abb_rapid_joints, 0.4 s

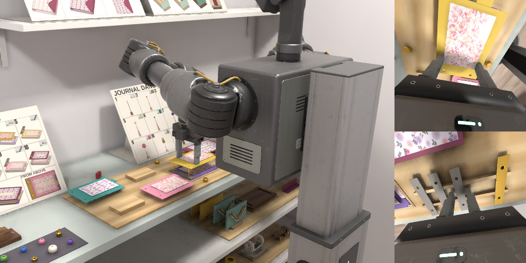R joints 100 45 -121 121 -66 -5 -20, 432 -310 856, -1 0 -100, 5 -100 0, 27. L joints 101 -9 -112 90 -66 10 102, 461 -48 889, 0 0 -100, -100 -5 0, 74. Torso joints 719. Base. Camera -556 945 1466, 66 -68 -32, -71 -70 1
T_ROB_R: MoveAbsJ [100.1,44.6,-120.6,120.6,-66.3,-5.0,-19.9], vmax, fine, tool0;
T_ROB_R: g_MoveTo 27.0;
T_ROB_L: MoveAbsJ [100.8,-9.1,-112.4,90.5,-65.7,10.4,102.4], vmax, fine, tool0;
T_ROB_L: g_MoveTo 73.9;
Set_torso [718.6];
Set_base [0.0,0.0,0.0];

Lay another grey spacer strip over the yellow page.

T_ROB_R: MoveAbsJ [99.5,44.9,-120.7,120.5,-65.8,-5.9,-20.2], vmax, fine, tool0;
T_ROB_R: g_MoveTo 11.1;
T_ROB_L: MoveAbsJ [99.0,-9.4,-113.4,89.6,-65.0,8.9,101.9], vmax, fine, tool0;
T_ROB_L: g_MoveTo 68.0;
